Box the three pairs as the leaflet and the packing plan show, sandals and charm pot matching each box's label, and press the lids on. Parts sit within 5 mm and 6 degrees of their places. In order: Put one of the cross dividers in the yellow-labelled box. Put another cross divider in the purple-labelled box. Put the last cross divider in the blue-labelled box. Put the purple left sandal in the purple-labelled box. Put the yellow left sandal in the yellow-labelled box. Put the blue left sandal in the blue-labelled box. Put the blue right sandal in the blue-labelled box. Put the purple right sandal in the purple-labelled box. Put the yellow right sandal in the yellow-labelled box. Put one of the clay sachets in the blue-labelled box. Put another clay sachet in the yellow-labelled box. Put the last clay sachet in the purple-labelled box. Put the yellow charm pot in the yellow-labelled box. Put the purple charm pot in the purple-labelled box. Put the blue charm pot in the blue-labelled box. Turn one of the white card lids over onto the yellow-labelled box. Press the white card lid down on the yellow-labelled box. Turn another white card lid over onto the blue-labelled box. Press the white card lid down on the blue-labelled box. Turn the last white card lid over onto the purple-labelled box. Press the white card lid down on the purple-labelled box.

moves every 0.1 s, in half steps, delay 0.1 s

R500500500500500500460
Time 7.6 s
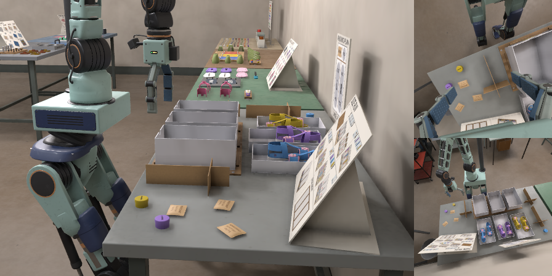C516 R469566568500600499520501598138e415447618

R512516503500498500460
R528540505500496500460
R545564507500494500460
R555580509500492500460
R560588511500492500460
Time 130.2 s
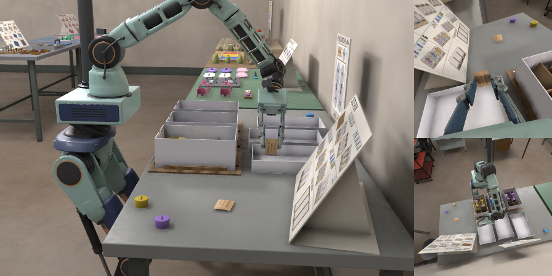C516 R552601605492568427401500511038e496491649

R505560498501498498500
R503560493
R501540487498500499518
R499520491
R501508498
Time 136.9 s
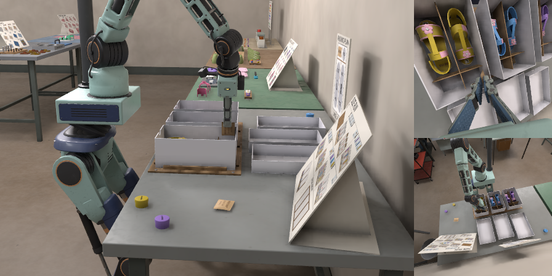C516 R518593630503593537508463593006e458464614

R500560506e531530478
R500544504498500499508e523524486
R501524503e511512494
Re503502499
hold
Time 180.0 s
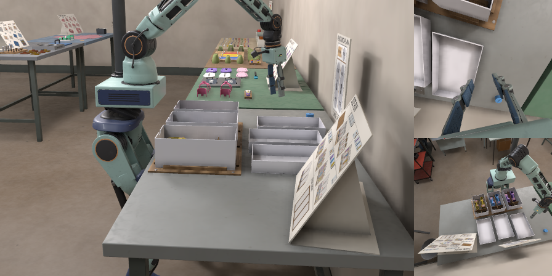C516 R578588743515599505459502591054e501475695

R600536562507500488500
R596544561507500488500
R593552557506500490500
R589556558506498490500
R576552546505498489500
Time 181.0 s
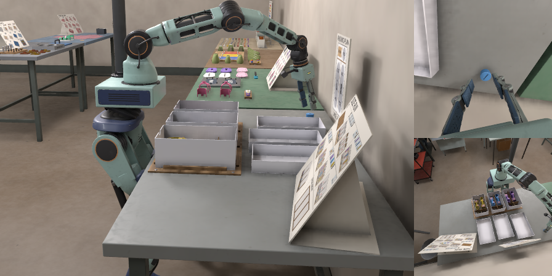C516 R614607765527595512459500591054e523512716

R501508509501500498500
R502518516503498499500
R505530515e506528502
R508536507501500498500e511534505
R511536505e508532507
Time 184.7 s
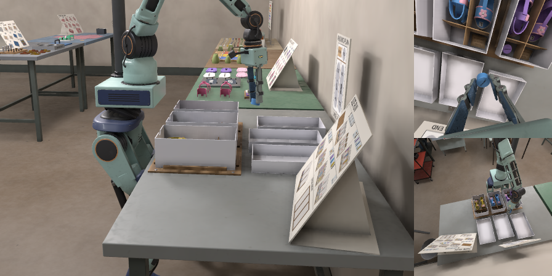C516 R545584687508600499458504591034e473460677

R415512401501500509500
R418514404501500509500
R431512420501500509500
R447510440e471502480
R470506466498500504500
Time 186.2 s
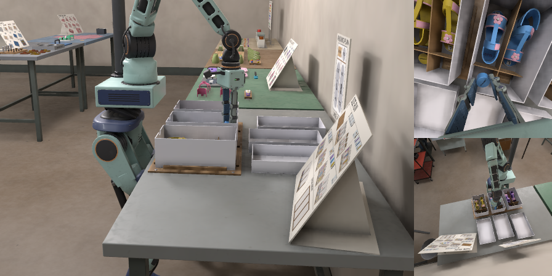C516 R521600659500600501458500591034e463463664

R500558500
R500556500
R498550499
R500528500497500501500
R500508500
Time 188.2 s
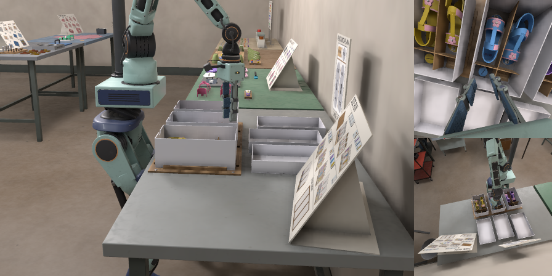C516 R522591658500600500460500591039e460460666

R543476414500522500500
R551494395500520500500e523544443
R555504386500522500500
R555508384500524500500
R555518384498526499500
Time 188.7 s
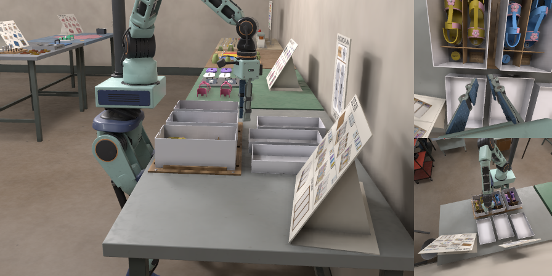C516 R534587632500600501480499598030e463468657

R554528388498528499500
R553540390498528499500
R553548396498528499500
R544550412496524498500
R533544436496516498500
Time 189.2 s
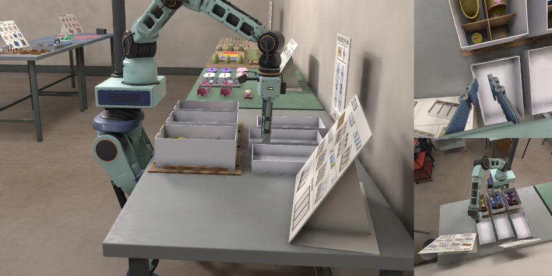C516 R548596603499600502505498600030e477490643

R519526464496510498500
hold
hold
hold
R501530498e497516490
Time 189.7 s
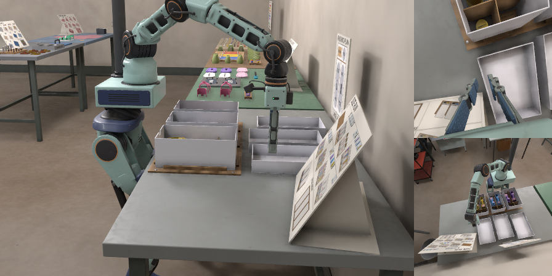C516 R551601596500600500512500599030e482499640

R500558496498498499500
R501572498
R502562501
R500538500
hold
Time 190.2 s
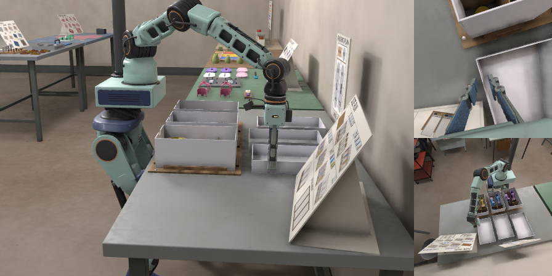C516 R551615596500600500511500599030e484506638

hold
R499500502500500500470
hold
hold
hold
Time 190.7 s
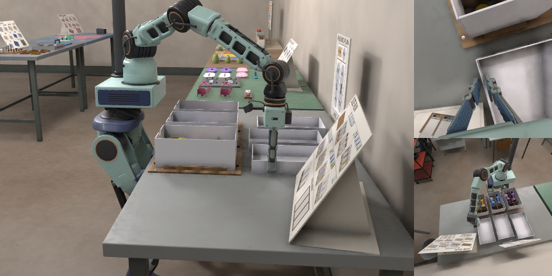C516 R551616596500600499511501599004e484507637

hold
hold
hold
hold
R500466500
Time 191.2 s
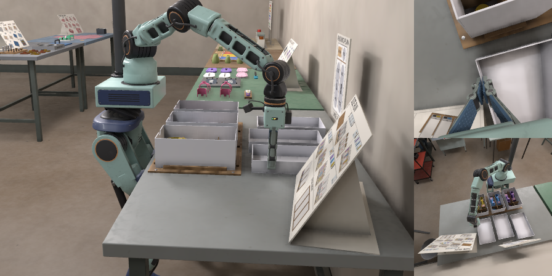C516 R551616596500600499511501599001e484507637

R500430500503500499500
R497404501
R491398501
R473396502
R449406503e450434512
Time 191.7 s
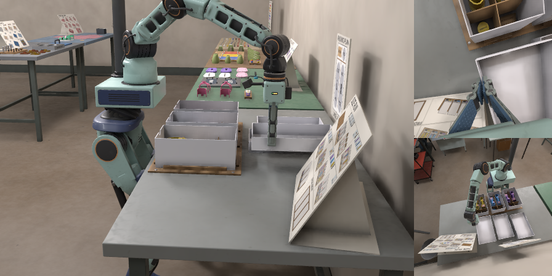C516 R548591596501600500510500599001e478493641

R419436504e429432510
R394464507e417430514
R382484508e417436518
R384492509502498501500e422446522
R382498508e425454526
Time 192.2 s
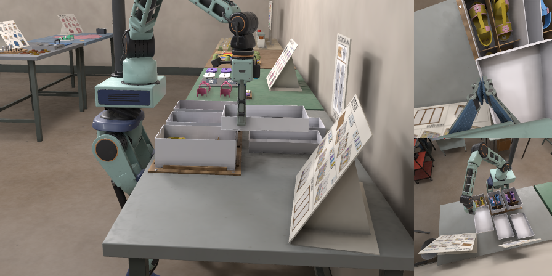C516 R524581598501600500510500599001e461477645

R380500508e430458530
R380500508e433460531
R381500510e436464535
R382500508499500502500e442468537
R387502508e449474535
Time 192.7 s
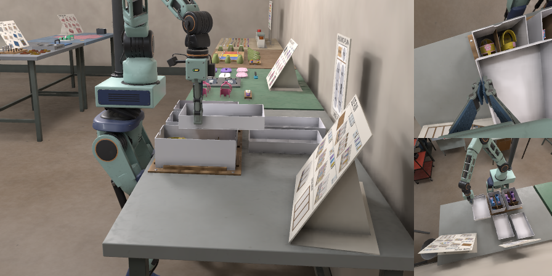C516 R491581601501600500509500600001e442465654

R405514507
R427530505
R460540503
R487540501
R500524500
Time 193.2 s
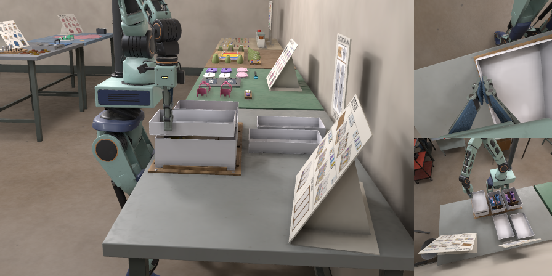C516 R471589602500600500509500600001e432463657

R502508501500498500500
R500502500
hold
R500502500500500500514
hold
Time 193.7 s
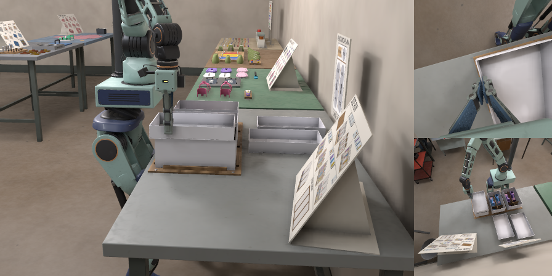C516 R471590602500600499509501600001e432463657

hold
hold
hold
hold
R500468500
R496436498503502499500
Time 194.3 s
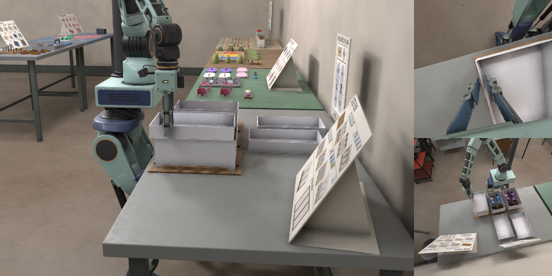C516 R471588602500600499509501600020e432462658

R483432500517512496500
R468446500533524494540
R452464500546534488500
R446476506552540484500e440548446
R444484512552542478500
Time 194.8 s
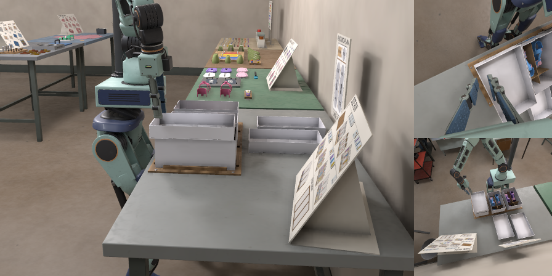C516 R462574603512595528531470590040e423466654

R446488517552542473500
R456494523547544469500
R465500527543544468500
R474506526540544466500
R484512524537546463500
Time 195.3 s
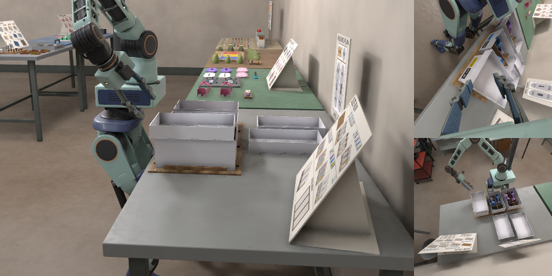C516 R451572608549571550545430556060e407477648

R487520527533548462500
R486526529527550459500
R490534530523550460500e402560534
R491544533521552459500e397570542
R490550535517552459500
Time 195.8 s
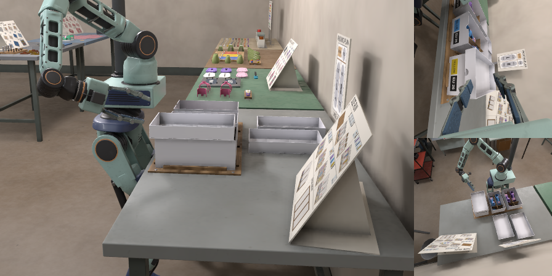C516 R448580616590531531528405515060e383491652

R491554537511552461500
R493552534508546469500
R495544528505538476500
R498526516503520488500
R500510506502506496500
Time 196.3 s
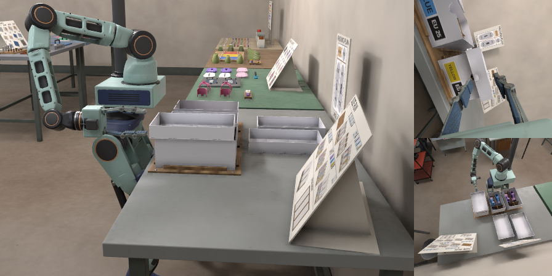C516 R446593625600500492500400500060e360514667

hold
hold
hold
hold
R514502502
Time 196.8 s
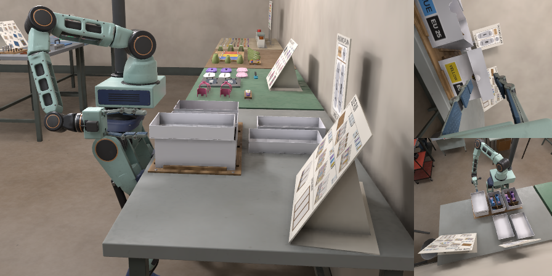C516 R447593625600500491499400500060e359516668

R527504502501500503500
R534504501
R531502498
R519500497
hold
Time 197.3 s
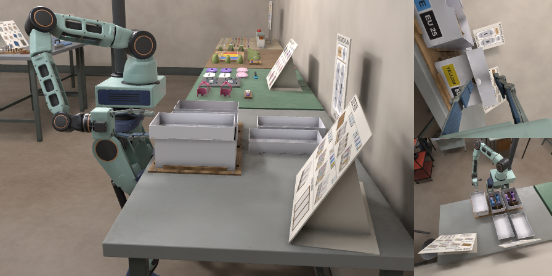C516 R454594625600501491500400499060e360517666

R499500502
R499502502500500500479
hold
hold
hold
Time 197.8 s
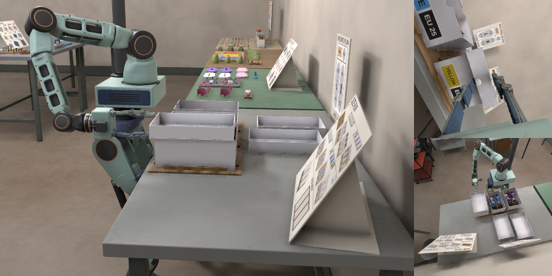C516 R454594625600501491501400499046e360517666

R500500500
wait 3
R500480500509500499500
R500460500520500499500
R503456499539500499500
R503458499562500495500
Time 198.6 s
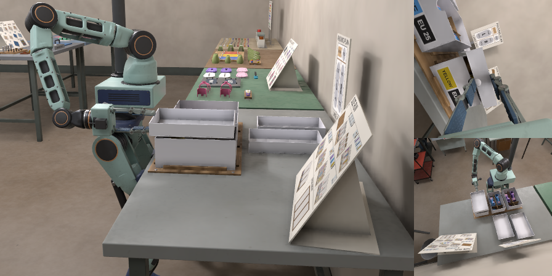C516 R454590625600501491500400492041e361512666

R501460498573500495500e534448486
R502462501576498494500
R502464501576498494500
R503468499576498494500
R503474499576500494500
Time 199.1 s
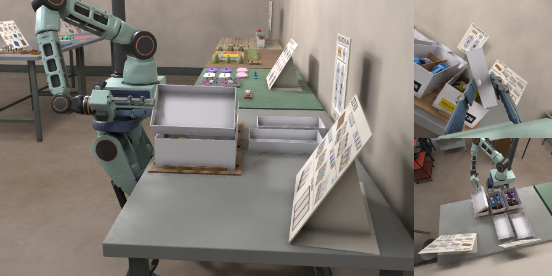C516 R454579625600503492497426432041e371496662

R502480501576500494500
R502486501577498492500e522488483
R500492500575498491500e518496483
R500496500577498492500e519500480
R500500500577498492500
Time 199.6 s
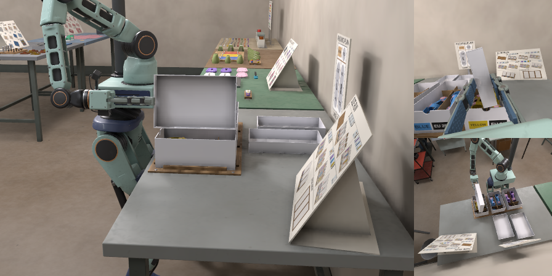C516 R454574625600501495495490401041e379490657

R503508499574498493500
R502516501576498494500
R502520501577498492500
R500522500575498491500e507528473
R501528498575498491500e504532474
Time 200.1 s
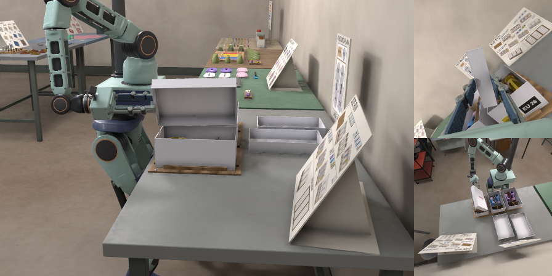C516 R455577626600497496498559419041e384493649

R502532501575500491500e505534472
R502536501576500494500e507536473
R500538500574500493500
R501534498561500492500
R502526501545500495500
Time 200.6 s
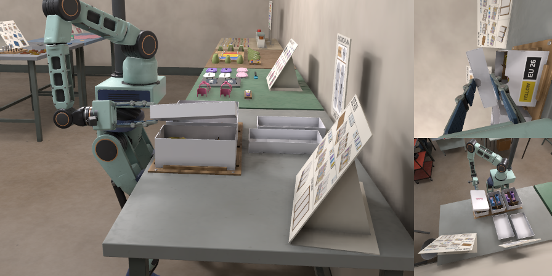C516 R455586625599493492505597477041e386503642

R502512501527500498500
hold
R500500500
hold
hold
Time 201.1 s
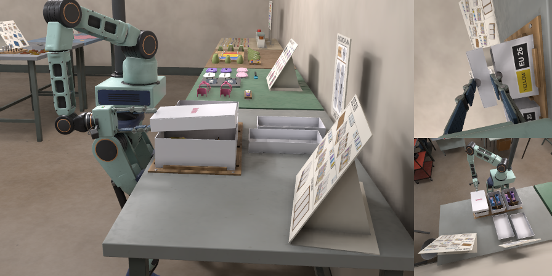C516 R455589625599493491507600500041e387507639

R501502498500498500500
R500508496501496498500
R501516498
R500524500
R500526500
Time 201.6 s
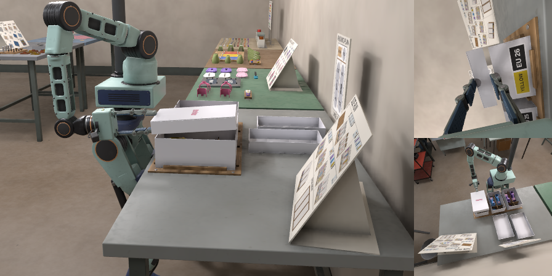C516 R455593625599492493508600500041e387511638

R502524501
R504518500499502502500
R507510499
R506506500500500504500
R504504500501500509500
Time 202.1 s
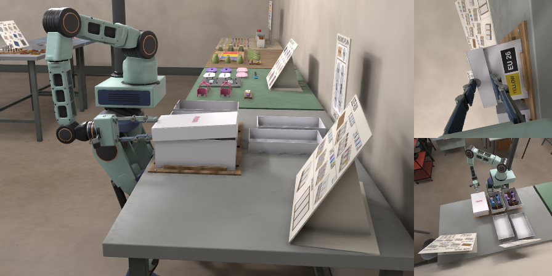C516 R456597625599493492507600500041e387514637

R503504499501500509500
R502504501501500507500
R500512500
R498520499
R497522501500498500500
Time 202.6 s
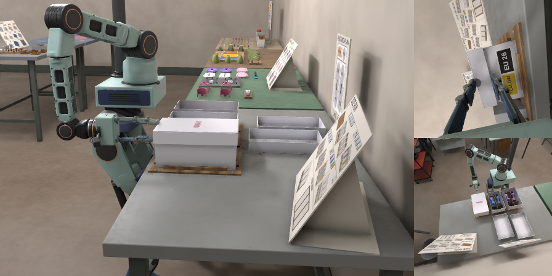C516 R457599625600500492500600500041e388511636

R497520501499500502508
R500514500
R500504500500500500500
hold
hold
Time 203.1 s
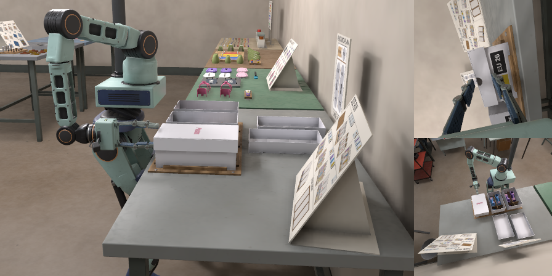C516 R456603625600500492500600500049e388515635

hold
R475492503499498502500e489488511
R455482505493492506480
R461470506481474514500
R486460503469456522500
R499452502462446525500
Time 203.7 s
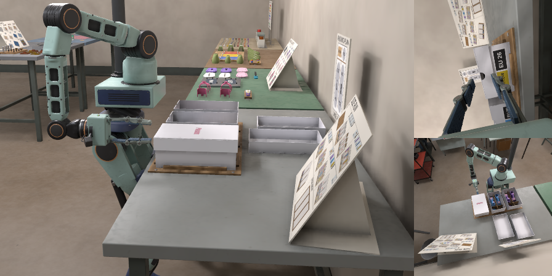C516 R449599626600505501495600494044e389509637

R503450503461446523500
R507454503461446521500
R512460503460444518500e564432517
R516466502459444516500
R519472501459446511500
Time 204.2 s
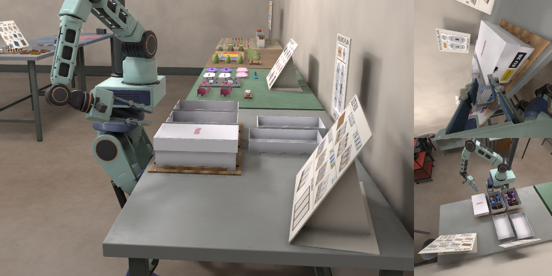C516 R450586626583535542487587452029e408486639

R526476500459444509500
R531482498459446509500
R539486499458446507500
R543492500461444506500
R546496497462444504500
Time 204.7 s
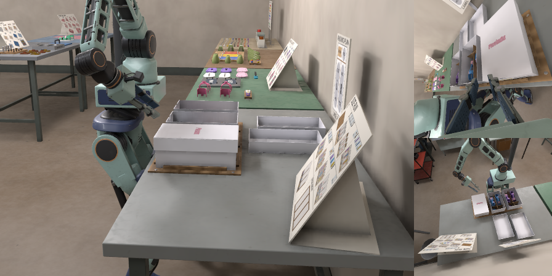C516 R458580626550564558515560421029e425472646

R550500494460442503500e546470531
R552502495459442501500
R552502495461442499500
R550502494462442498500
R550500494462442498500
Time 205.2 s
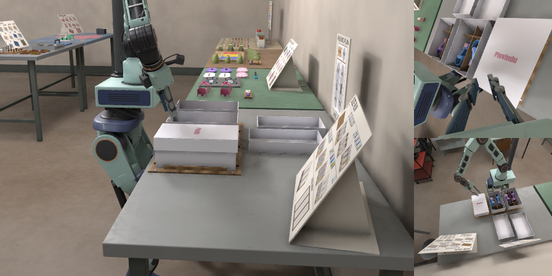C516 R472580625517586549558531425029e439464655

R547500495462444498500
R548502494463442496500
R548502494463440496500
R548500494464442494500
R541500495470450494500
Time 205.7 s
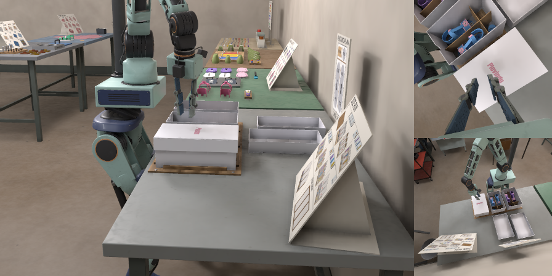C516 R485580623500598519592508462029e447458667

R534500496476458497500e502488527
R519500497486476498500
hold
R500500500
hold
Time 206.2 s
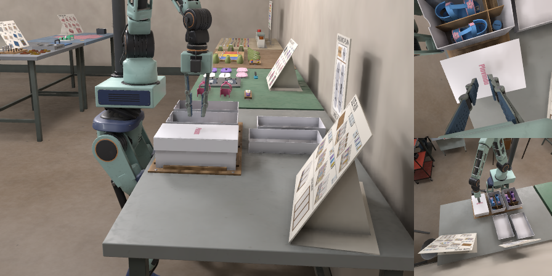C516 R493580622499600501600501491029e448455673

R500506500
R503532499
R505558498498500499500
R507556499
R504542500
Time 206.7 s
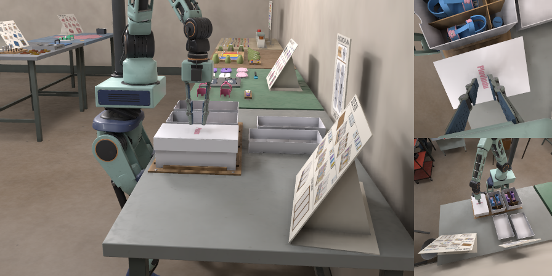C516 R493589621500600500600500491029e450457669

R500530500
R498526499
R498524499
R498532499
R498534499
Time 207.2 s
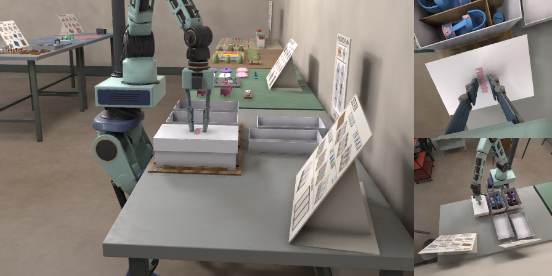C516 R494593621500600499600500491030e452459665

hold
R502504496
hold
R502504496
hold
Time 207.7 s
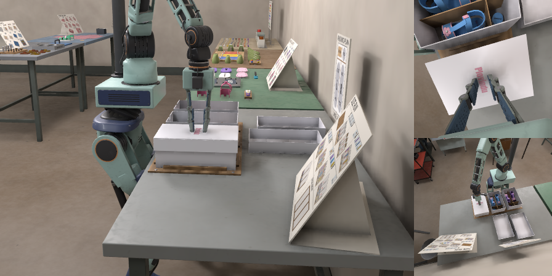C516 R494593621500600500600500491029e452460665

hold
R500502500
hold
R502496501
R507476503500496500500
R523456507498490499500
R553462517500470500500
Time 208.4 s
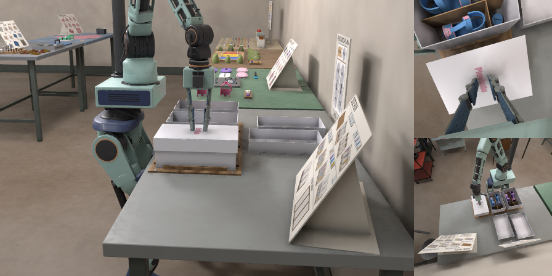C516 R495591621500600500600500492029e452459666

R588482527500448500500
R606498532500438500500
R608500533500438500500e542524472
R608500533500440500500e545530469
R608502533500442500500
